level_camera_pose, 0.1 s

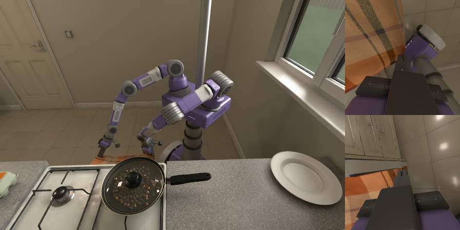R -531 948 798, -46 80 -38, 2 44 90, 2. L -164 946 800, 12 98 15, 27 -17 95, 2. Camera 1604, -1 60 80, 100 2 0
R367737450454580462502544590002 L459737450512598515527483595002

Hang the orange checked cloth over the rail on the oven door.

R367737450454580462502544590042 L459736450512598515527482595042
